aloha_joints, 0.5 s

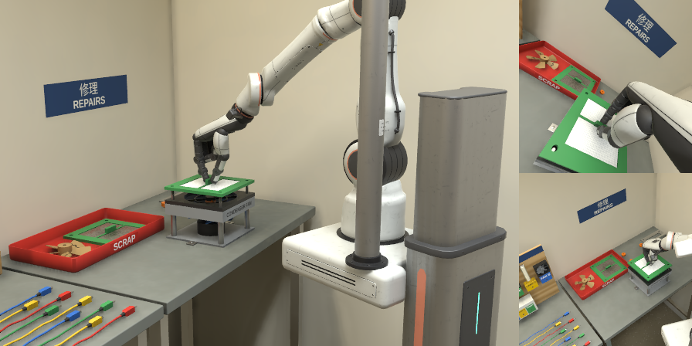R joints -8 -5 132 26 18 -43, 552 121 168, 6 2 -100, 94 34 6, 0, tips 22 55 176, 23 81 178, 9 64 89, -15 61 80, -31 60 72. Torso joints 539. Base. Camera -953 1188 605, 75 -62 -23, -64 -77 0
[-0.137, -0.083, 2.298, 0.459, 0.307, -0.755, 0.00, 0.022, 0.055, 0.176, 0.023, 0.081, 0.178, 0.009, 0.064, 0.089, -0.015, 0.061, 0.080, -0.031, 0.060, 0.072, 0.539, 0.000, 0.000, 0.000]

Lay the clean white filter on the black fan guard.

[-0.136, -0.073, 2.305, 0.501, 0.290, -0.789, 0.00, 0.023, 0.068, 0.172, 0.025, 0.068, 0.173, 0.009, 0.064, 0.089, -0.015, 0.061, 0.079, -0.031, 0.060, 0.072, 0.539, 0.000, 0.000, 0.000]
